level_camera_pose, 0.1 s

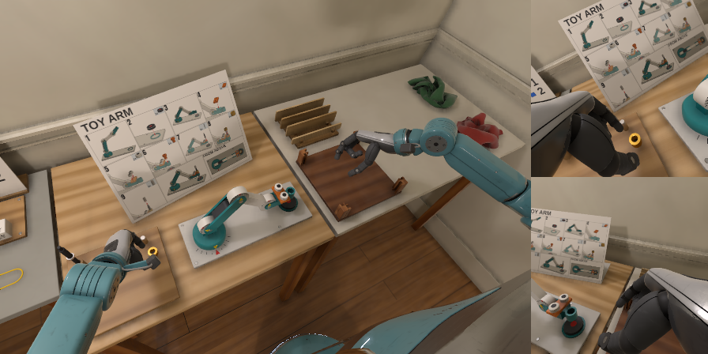R 257 586 484, -51 82 -26, -46 0 89, 29, tips 15 16 124, 15 77 125, 7 44 74. L -236 682 256, 26 95 15, 55 -2 -83, 24, tips 15 -20 124, 15 -74 125, 6 -43 74. Base. Camera 771, 6 81 59, 100 -7 0
R564647371449582474454500589029t500500500i500500500m500500500 L441671314526595515555498417024t500500500i500500500m500500500 B500500500

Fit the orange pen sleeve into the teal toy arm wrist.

L427670316523596518565499424023
